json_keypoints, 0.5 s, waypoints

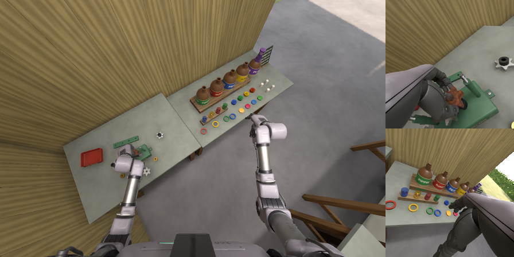R 513 -352 219, 0 0 -100, 100 0 0, 96, tips 15 -12 123, 26 105 124, 5 106 125, -16 106 122, -40 102 103. L 373 383 114, 0 0 -100, -82 -57 0, 38, tips 14 -22 124, 23 -73 125, 5 -76 126, -13 -68 122, -33 -69 110. Base. Camera 216 0 953, 36 0 -93, 0 -100 0
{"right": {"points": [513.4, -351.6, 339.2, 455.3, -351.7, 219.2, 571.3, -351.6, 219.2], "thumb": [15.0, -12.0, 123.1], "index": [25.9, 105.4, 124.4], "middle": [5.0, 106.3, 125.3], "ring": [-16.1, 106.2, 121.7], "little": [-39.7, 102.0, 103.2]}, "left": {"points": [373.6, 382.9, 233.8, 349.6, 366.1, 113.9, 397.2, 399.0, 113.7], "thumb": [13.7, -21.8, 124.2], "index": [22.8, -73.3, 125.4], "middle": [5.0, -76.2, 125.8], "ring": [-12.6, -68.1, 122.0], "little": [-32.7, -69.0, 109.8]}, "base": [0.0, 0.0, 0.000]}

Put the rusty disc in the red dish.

{"right": {"points": [513.9, -351.1, 339.2, 456.0, -351.2, 219.2, 572.0, -351.1, 219.2]}, "left": {"points": [374.5, 382.9, 306.5, 356.8, 370.5, 186.5, 392.1, 394.8, 186.4], "thumb": [18.3, -49.6, 115.3], "index": [21.8, -57.3, 121.4], "middle": [5.0, -63.2, 121.8], "ring": [-12.8, -68.0, 122.1], "little": [-33.0, -68.8, 109.8]}, "base": [-0.1, -0.1, 0.000]}
